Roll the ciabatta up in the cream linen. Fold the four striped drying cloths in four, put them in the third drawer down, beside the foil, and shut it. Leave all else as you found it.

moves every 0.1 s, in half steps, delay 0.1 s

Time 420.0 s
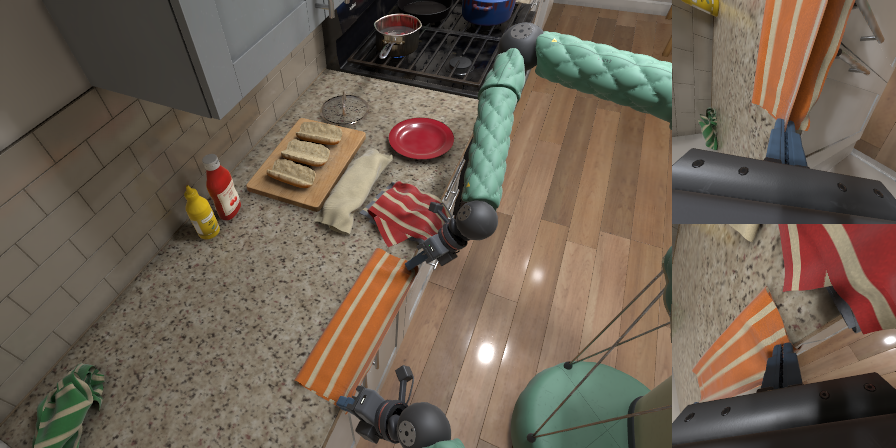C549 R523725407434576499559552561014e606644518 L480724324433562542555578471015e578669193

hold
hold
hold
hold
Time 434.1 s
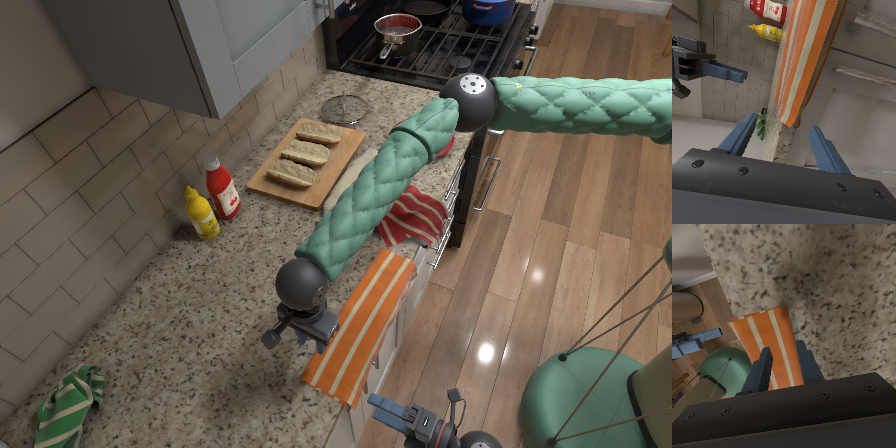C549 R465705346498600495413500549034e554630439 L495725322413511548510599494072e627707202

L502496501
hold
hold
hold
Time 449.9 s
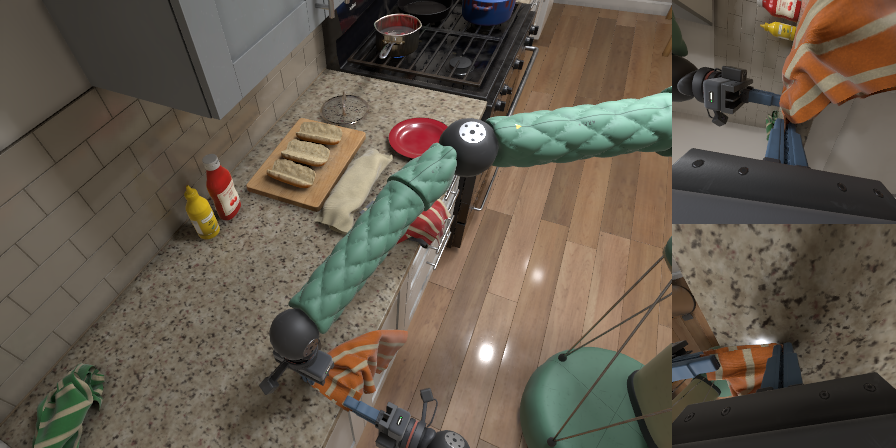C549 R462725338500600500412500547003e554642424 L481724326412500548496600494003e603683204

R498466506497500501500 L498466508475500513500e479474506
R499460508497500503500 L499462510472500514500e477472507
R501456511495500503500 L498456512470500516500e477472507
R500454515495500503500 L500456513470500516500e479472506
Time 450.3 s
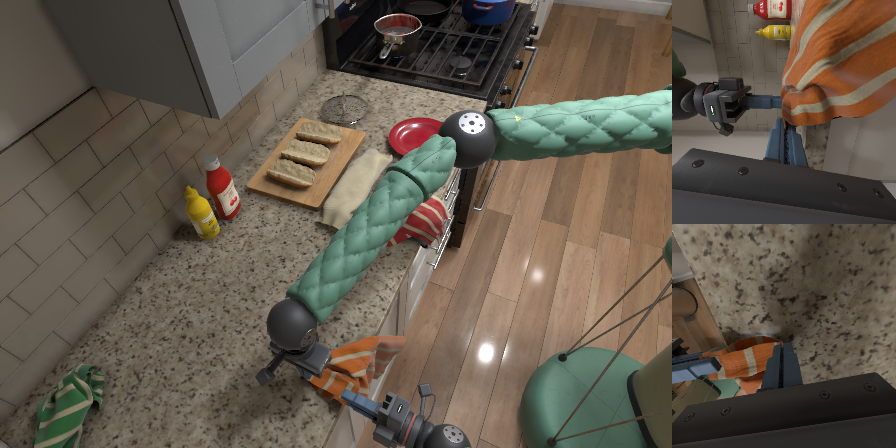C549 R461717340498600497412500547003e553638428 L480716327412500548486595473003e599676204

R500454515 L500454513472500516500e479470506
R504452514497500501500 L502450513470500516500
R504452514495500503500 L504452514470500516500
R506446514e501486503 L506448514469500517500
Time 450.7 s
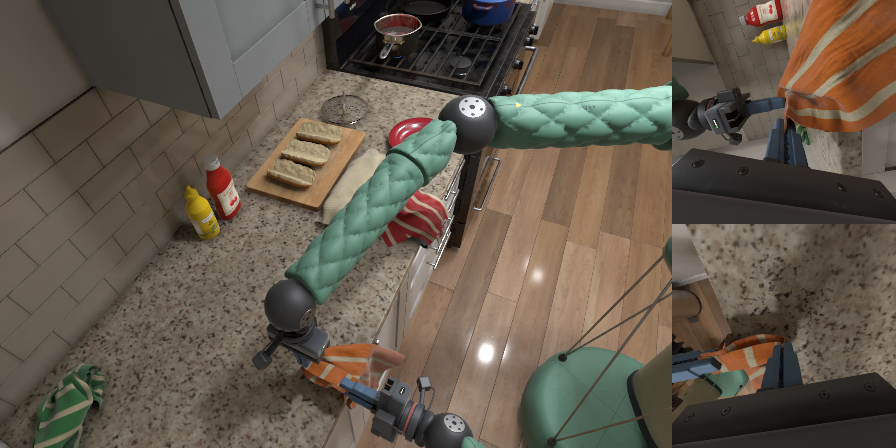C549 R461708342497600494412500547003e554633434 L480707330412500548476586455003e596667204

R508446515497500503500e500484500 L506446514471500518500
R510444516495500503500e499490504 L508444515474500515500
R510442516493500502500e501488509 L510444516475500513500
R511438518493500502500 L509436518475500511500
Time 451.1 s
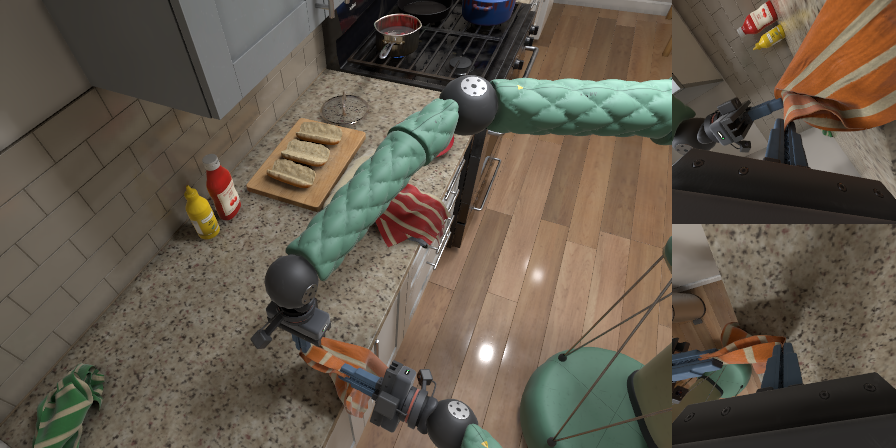C549 R463697345495599491412500547003e555626441 L482696332412500548467572439003e594658204

R512434521494500504500 L512434521477500512500
R514432523494500504500 L513430525477500512500e479456512
R515428526492500504500 L516428528477500514500e480450510
R516428528493500502500 L516428528477500512500e482454511
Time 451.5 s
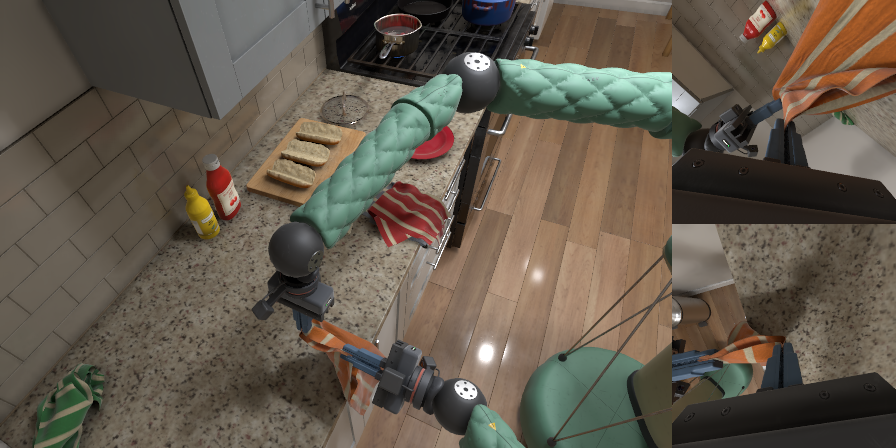C549 R465682349492599486412500547003e557619451 L484682337412500548461557428003e591647205

R518428529493500502500 L518426529477500512500e481452515
R517428531494500504500 L517426531477500512500
R519428531494500504500e507482523 L517428531479502512500
R519430531493500502500e509482524 L519430533477500512500
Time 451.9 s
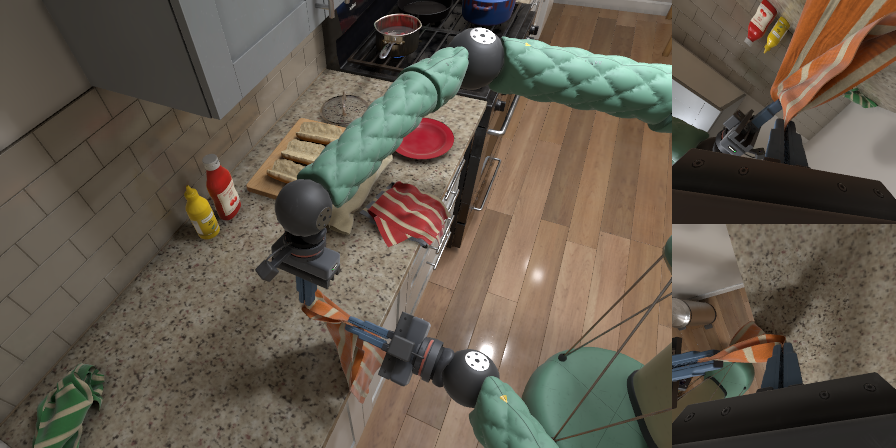C549 R469667355489598482412499548003e560612461 L487667343412500548456541420003e589635206

R519432533493500502500e512482527 L521432534477500512500
R521438534495500503500 L518436535480500510500
R520436536495500503500 L520436536482500511500e478454529
R521440538495500503500 L521440538487500508500e478452531
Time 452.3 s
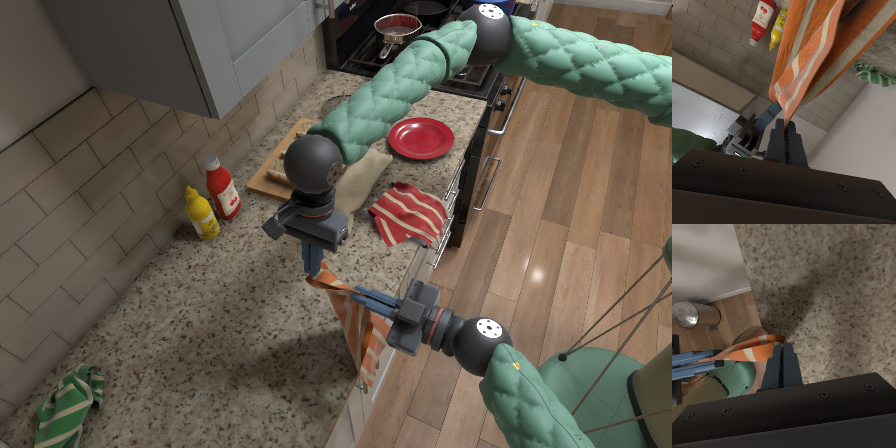C549 R472653363488597477412500548003e565606470 L491653350412500548454524415003e586623211

R523442541495500503500 L523440539489500507500
R524440543495500503500 L524440543490500505500
R526440542 L526440544490500505500
R528444545497500501500e516488528 L527444546487500506500
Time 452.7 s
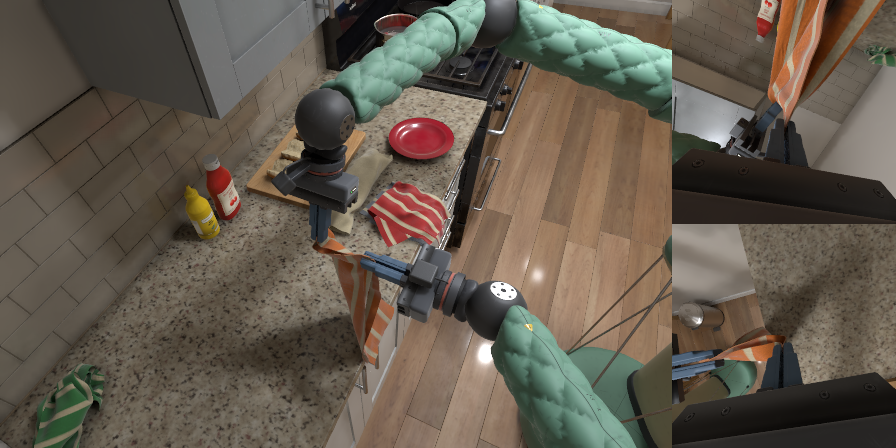C549 R477641371486596474412500548003e570602480 L496640359412500548453515413003e583612216

R526448548497500503500e519488533 L527446546487500506500
R528450551495500503500e520494536 L528450551490500505500
R530454552495500503500e518500535 L529454553490500505500
R529460553e520500536 L531460554492500506500
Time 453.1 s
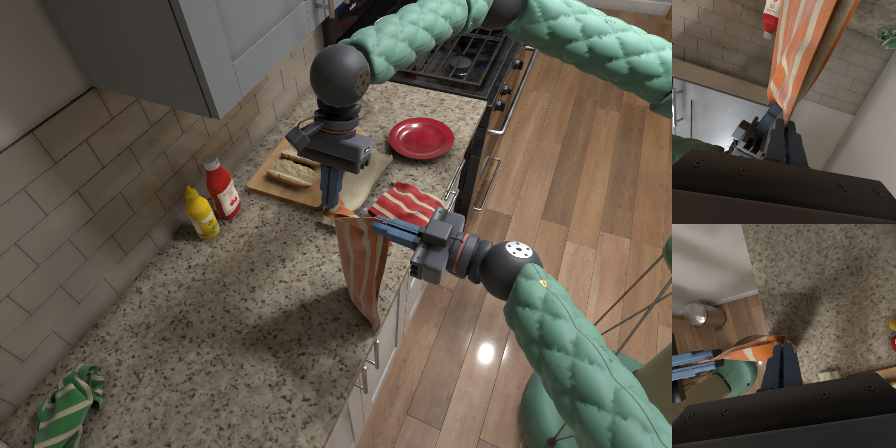C549 R483631382484594471412500548003e576598491 L502630369412500548452506412003e580601224

R531464554e520502536 L531464554492500504500
R533470555e520504536 L531468554495500503500
R532472558498500499500e522504536 L532470558
R533472561 L535474562497500501500e472470560
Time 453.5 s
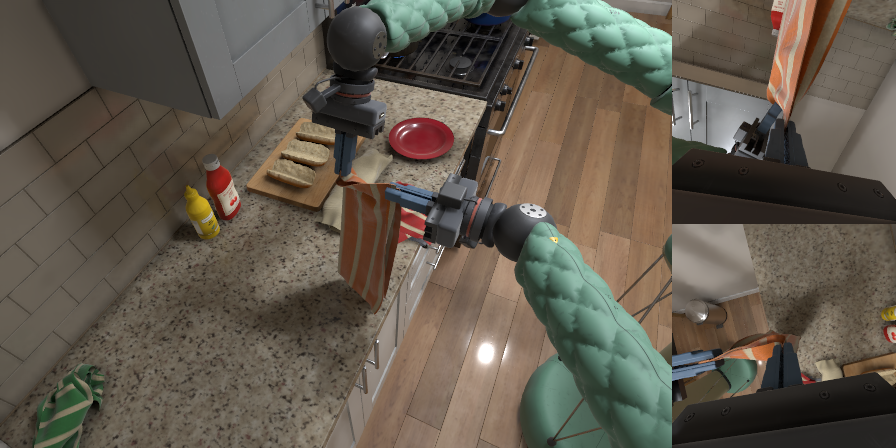C549 R489624394483594470412500548003e584597501 L508624381412500548452502412003e575592234

R535474562 L537476562e472472562
R535478560 L537478562497500501500e472476562
R533484555 L532482557497500503500e473486559
R526488544 L526488544e478490550
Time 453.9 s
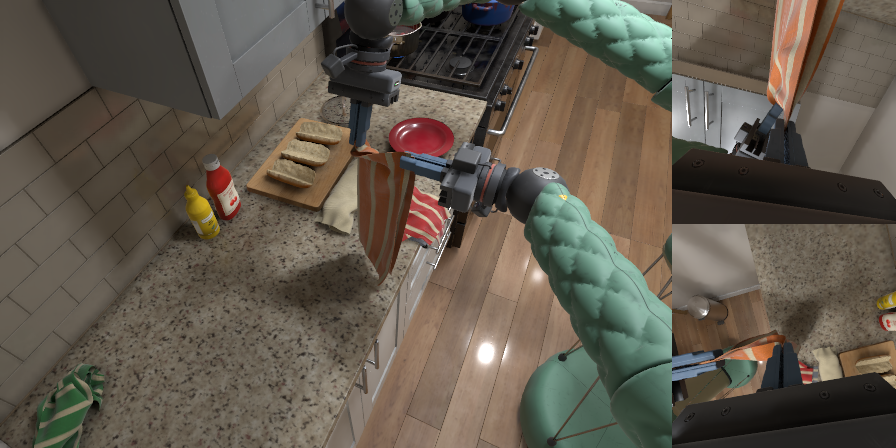C549 R496620407483594470412500548003e592597512 L515620395412500548452500412003e571585247

R519492527 L519492527
R511496512 L511494512
R504496499
hold
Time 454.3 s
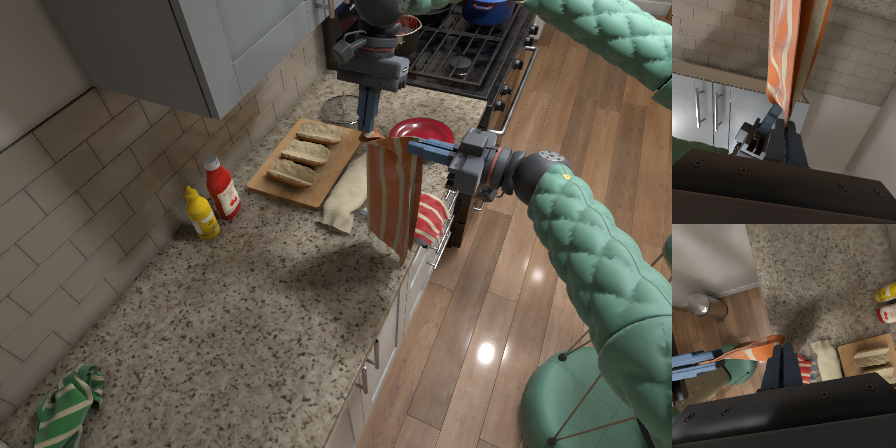C549 R499620411484594470412500548003e594597515 L517619399412500548452499412003e569583251

hold
hold
hold
L505496497
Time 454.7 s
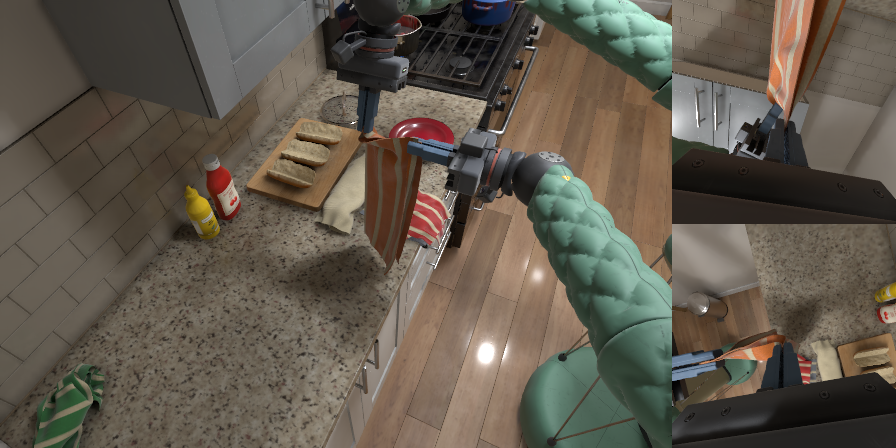C549 R499620411484594470412500548003e594597515 L517619399412500548452500412003e569583252

R504496495
hold
hold
hold
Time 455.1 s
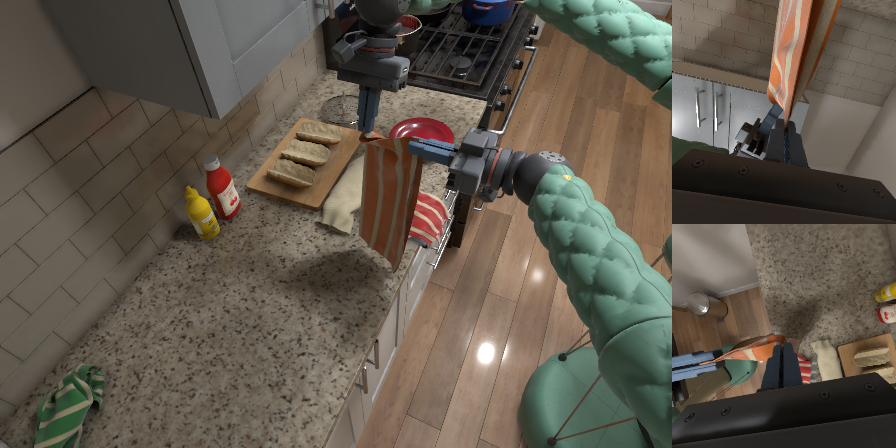C549 R499619411484594470412500548003e594597515 L518619399412500548452500412003e570583251

hold
hold
hold
hold
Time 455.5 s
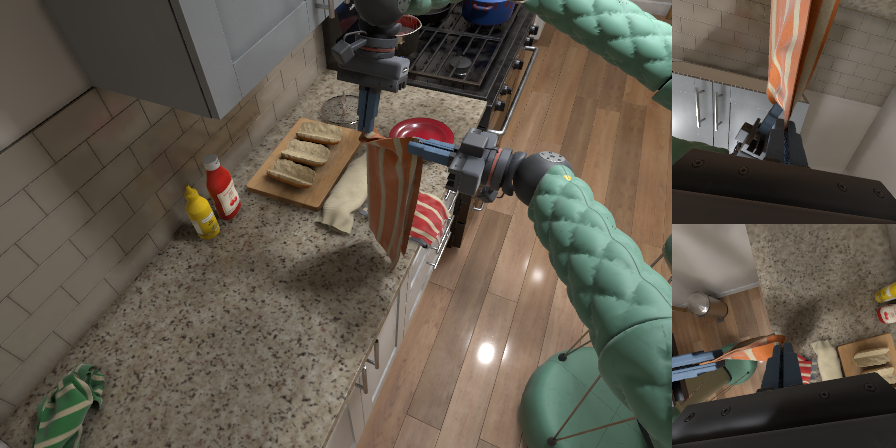C549 R499619411484594470412500548003e594597515 L518619399412500548452499412003e570583251

hold
hold
hold
hold
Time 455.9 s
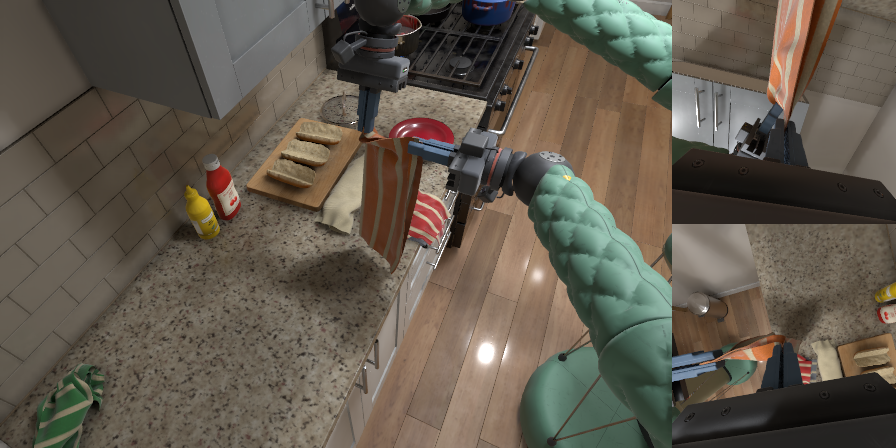C549 R499619411484594470412500548003e594597515 L518619399412500548452499412003e570583251

hold
hold
hold
hold
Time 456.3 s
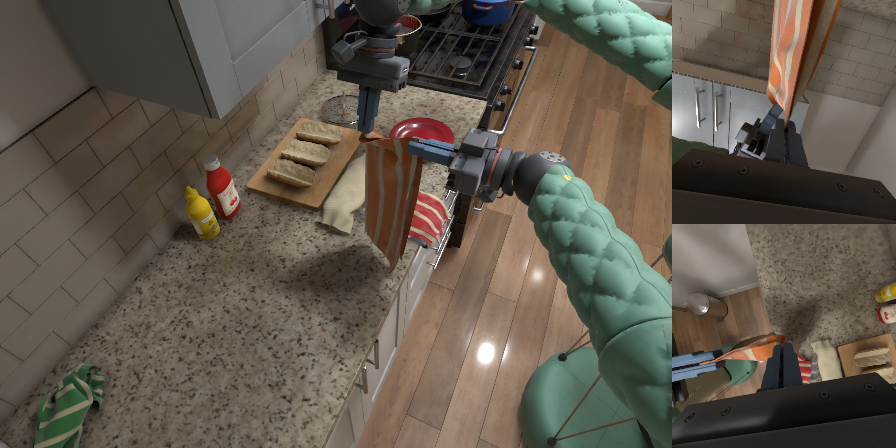C549 R499619411484594470412500548003e594597515 L518619399412500548452499412003e570583251

hold
hold
hold
hold
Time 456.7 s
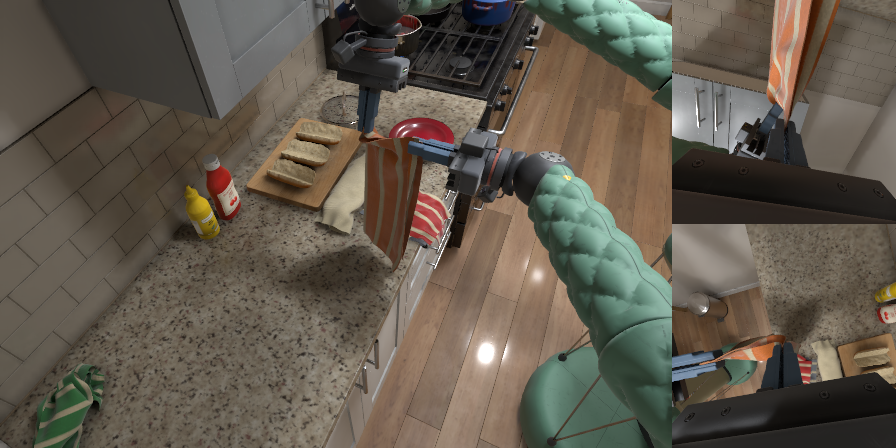C549 R499619411484594470412500548003e594597515 L518619399412500548452499412003e570583251

hold
hold
hold
hold
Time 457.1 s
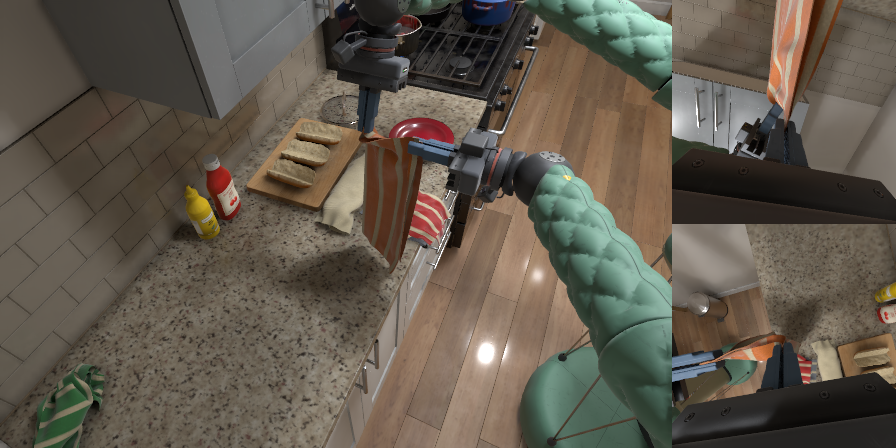C549 R499619411484594470412500548003e594597515 L518619399412500548452499412003e570583251

hold
hold
hold
hold
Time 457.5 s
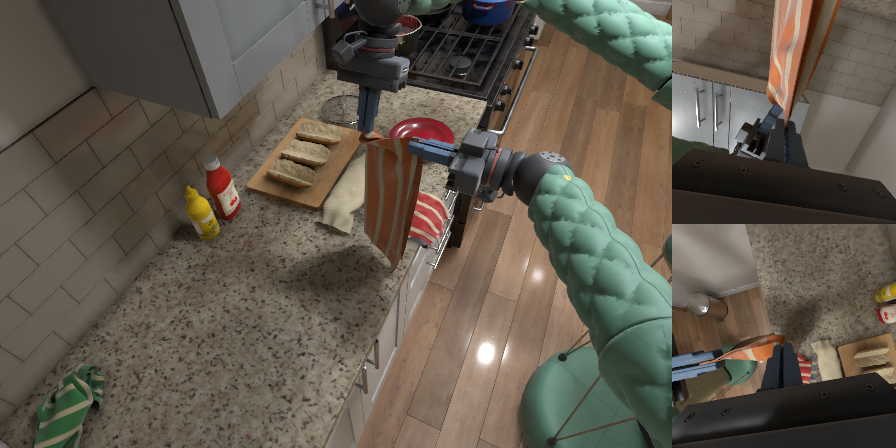C549 R499619411484594470412500548003e594597515 L518619399412500548452499412003e570583251

hold
hold
R497496489502500501500 L498496487
R491494476 L491496474
R484494459504500499500 L484494459
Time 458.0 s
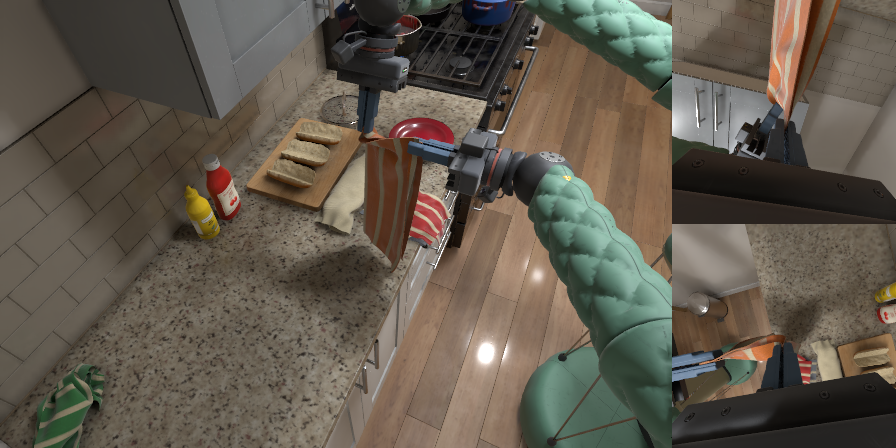C549 R497619409484594470412500548003e593597513 L516619397412500548452499412003e571584249

R477494447 L477494448
R473494441504500499500e454492435 L473494441
R473492441504500499500e455490431 L473496441
R473492441504500499500e454492428 L473494441
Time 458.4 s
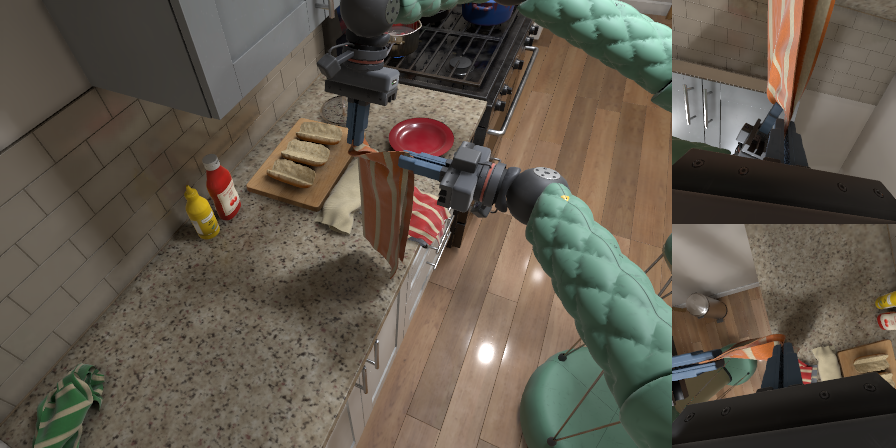C549 R492619399485595473412500548003e585593501 L511618386412500548452500412003e576588237

R474492443503500499500e456496429 L474494443
R474494443503500499500e455498425 L472494443
R472496443504500499500e456500421 L470496442
R472496443504498499500e459500420 L472496443
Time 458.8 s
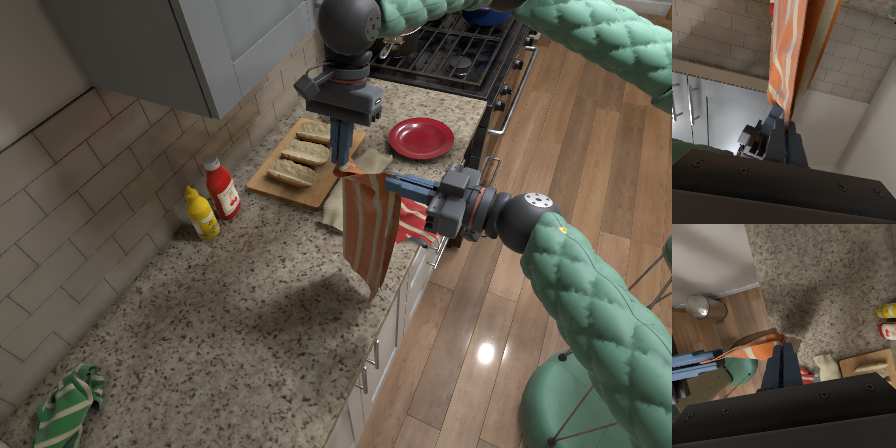C549 R485618386487596475412500547003e577591488 L504618374412500548452500412003e582591226

R472496443504498499500e461502418 L474498443
R473496445504500499500e462504416 L473496445
R473496445503500499500e462506414 L473496445
R473496445503500499500e465506413 L472496445498500499500
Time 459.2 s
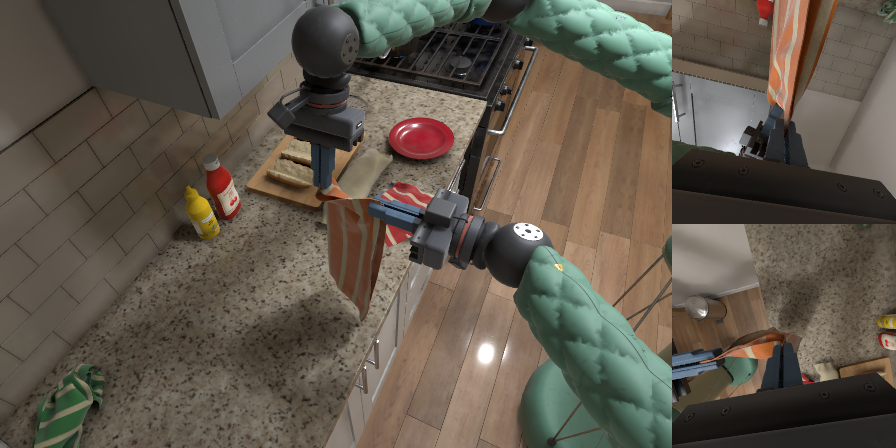C549 R478618373489597479412500547003e571589472 L497618360412500548452500412003e589595216

R473498447504500499500e468508410 L473496447
R473498447504500499500e470510404 L473498447497500501500
R473500445e472510405 L472498445
R472498445503500499500 L472498445497500501500
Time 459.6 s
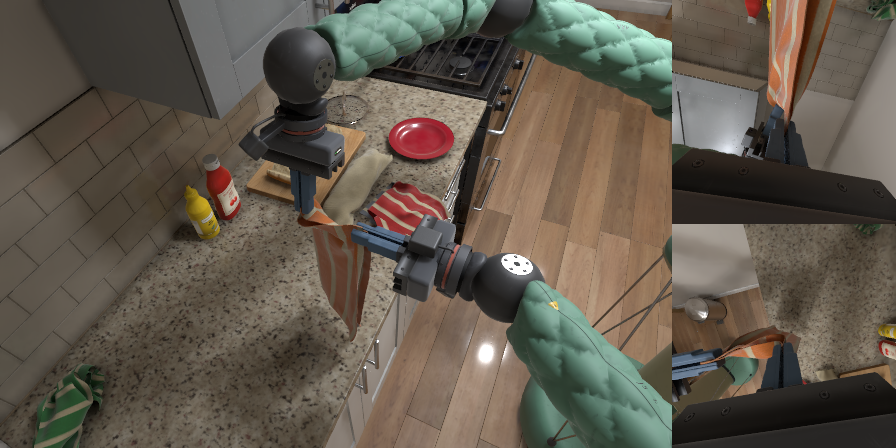C549 R472618360490598481412500547003e566589456 L490618348412500548452499412003e595599209

R472500445504500499500 L473498445497500501500
R475502448504500499500 L473500447497500501500
R477500453 L476500450497500501500
R484498465502502501500 L484498465
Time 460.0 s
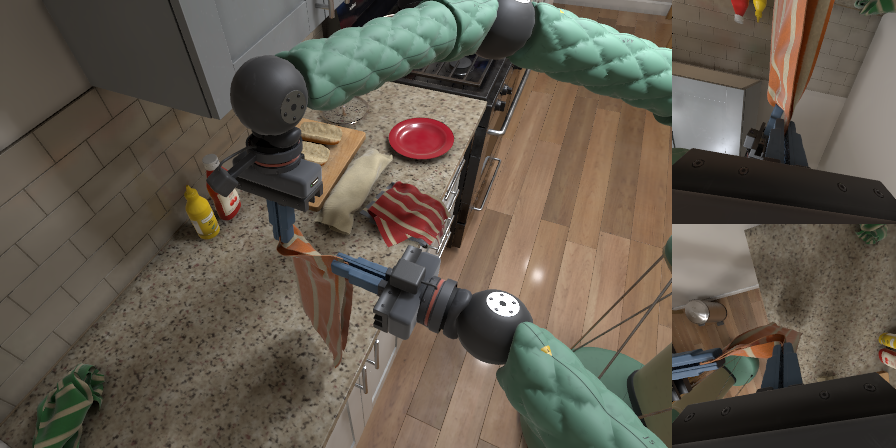C549 R465619348492598484411500547003e563590438 L484619336412501548452497412003e601603203

R490498478502500501500 L490498478e501508496
R497496491502500501500 L496498492
hold
L503494503
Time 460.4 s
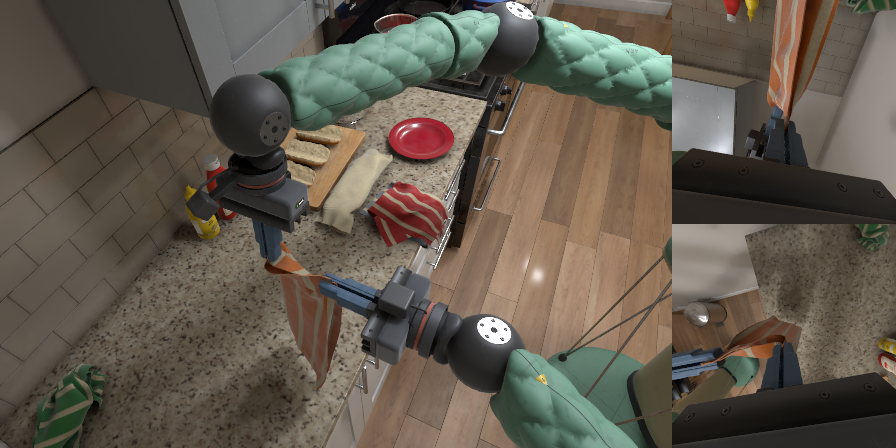C549 R462619343492599485412500547003e563591432 L481619331412501548452497412003e602603202

hold
R504498501
hold
hold
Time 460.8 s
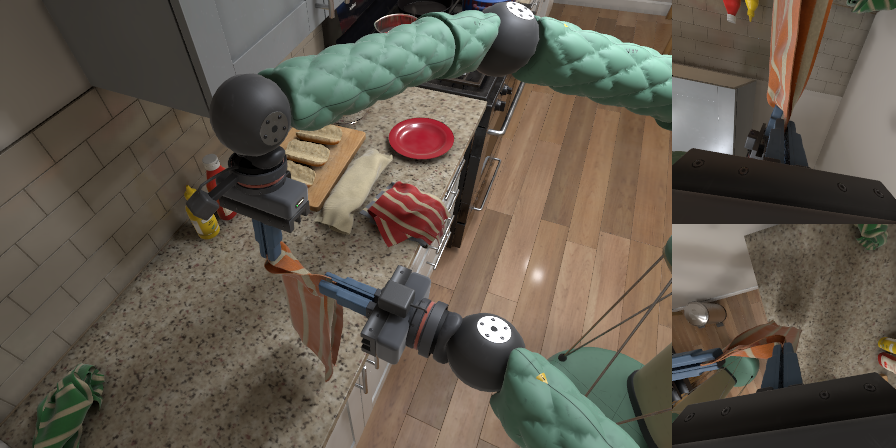C549 R462619343492599485412500547003e562591432 L481619331412501548452497412003e602603202

hold
hold
hold
hold
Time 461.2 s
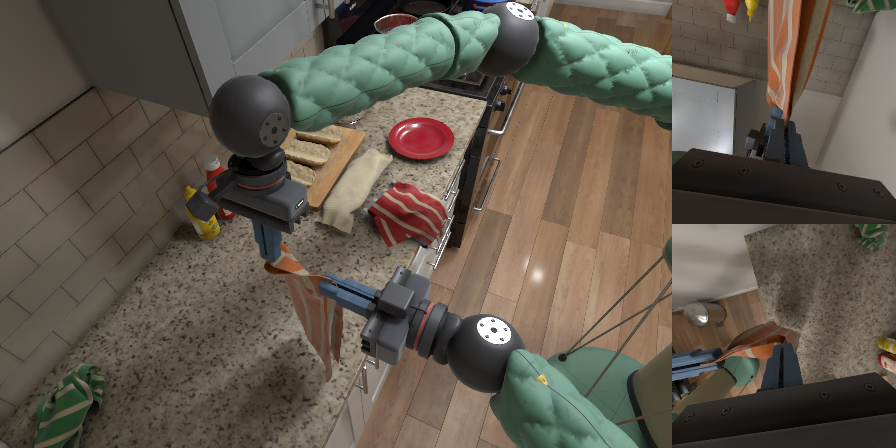C549 R462619343492599485412500547003e562591432 L481619331412501548452497412003e602603202

R503496505 L503496505
L504496506
R504496506
L503496503
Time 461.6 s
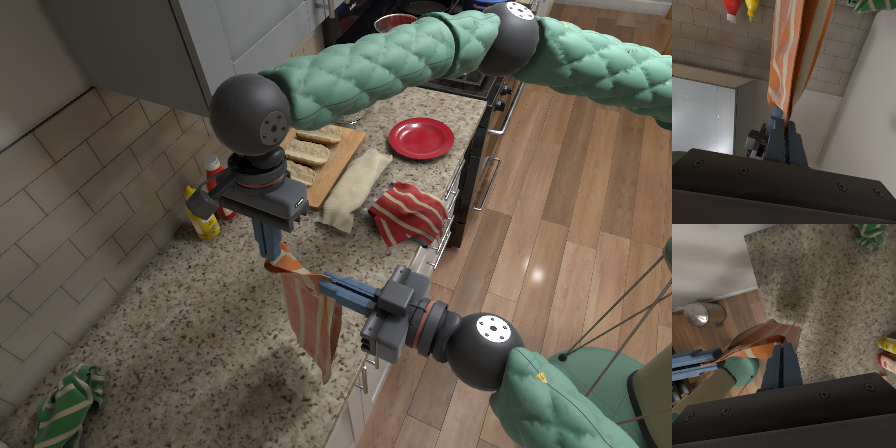C549 R462619343492599485412500547003e562591433 L481619331412501548452497412003e602603202

hold
hold
R503498503
hold
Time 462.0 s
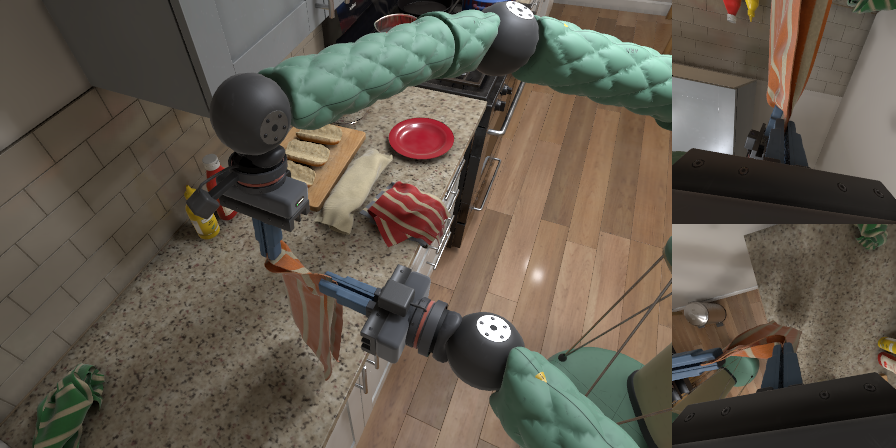C549 R462619343492599485412500547003e562591433 L481619331412501548452497412003e602603202

hold
hold
R504506506 L504504506495500503500
R508518509497500501500e492518491 L508516509492500506500
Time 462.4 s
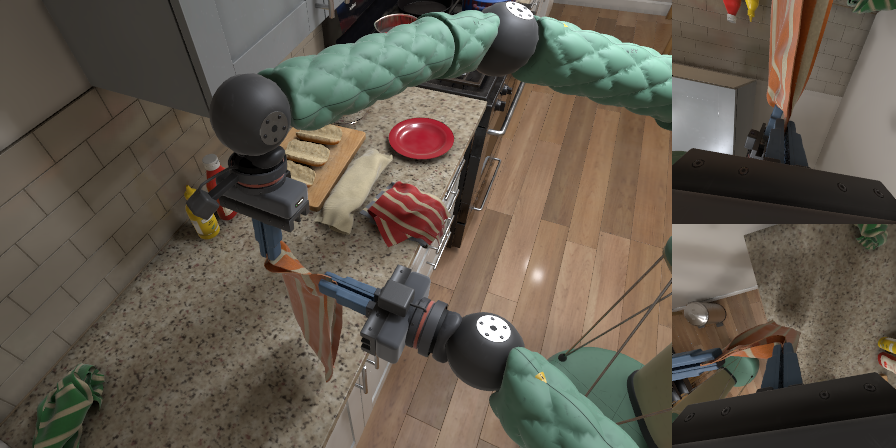C549 R462619343492599485412500547003e562591433 L481619331412500548452496412003e602603202

R508532513495500503500e491524508 L510530514487500508500
R510540520495500503500e489532520 L511540518484500510500
R514544523495500503500e488538525 L513544525484500510500
R514544528493500502500e490538532 L515544526485500508500
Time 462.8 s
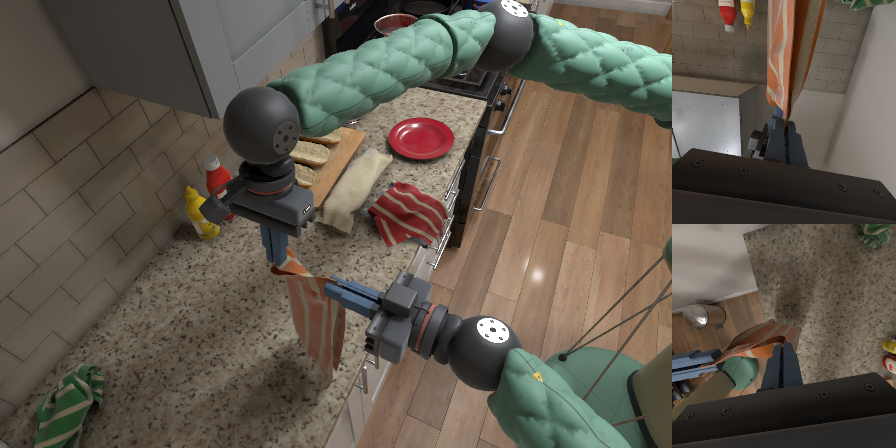C549 R463627346490598483412500547003e562594443 L482627334412500548452485413003e599605204

R519544531493500502500e494536540 L518544529487498506500
R521538532492500504500 L521540534487500506500
R523534535492500504500 L524534537488500505500
R523536539492500504500 L524534537490500505500
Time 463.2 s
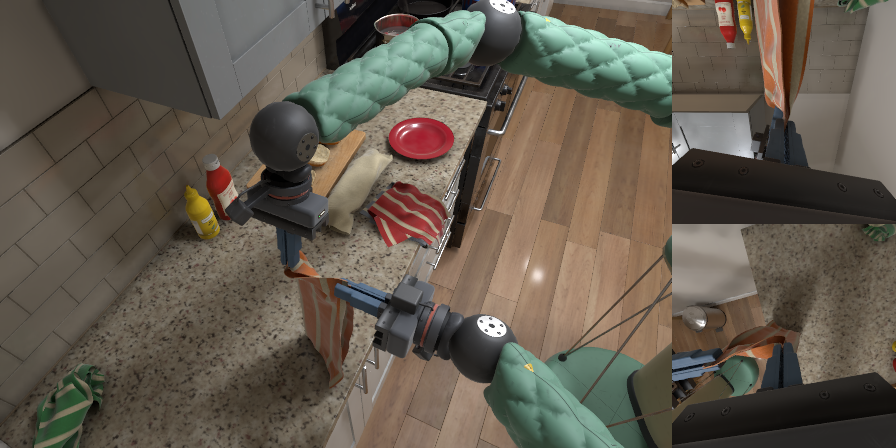C549 R467637352488597477412500547003e563599458 L486637341412500548454474415003e594607207

R523536541494500504500 L523536539490500505500
R522536543495500503500 L523536541490500505500
R523534541493500502500e505532544 L523536541490500505500
R523534539492500504500e507530544 L523536541489500507500
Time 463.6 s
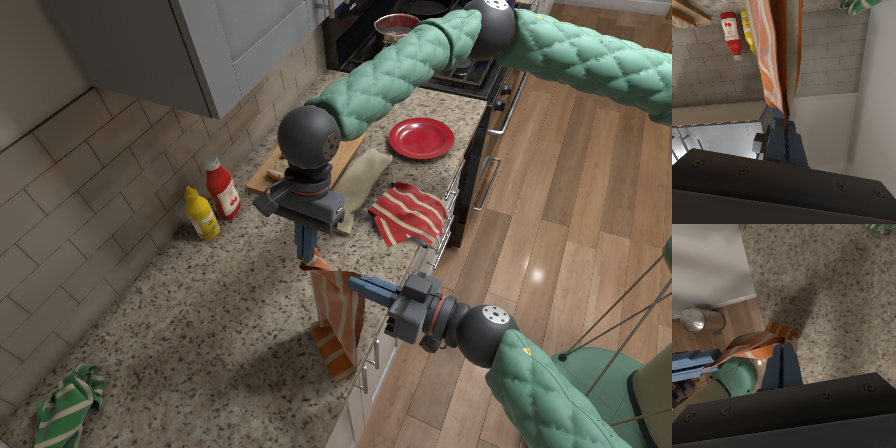C549 R471646361486595473412500547003e566605472 L491645349412500548455467417003e587608213

R523534539492500504500e506536542 L522534536490500505500
R524536537492500504500e507538542 L524534537490500505500
R523536539492500504500e508536540 L524534537490500505500
R521536538492498504500 L523538539490500505500
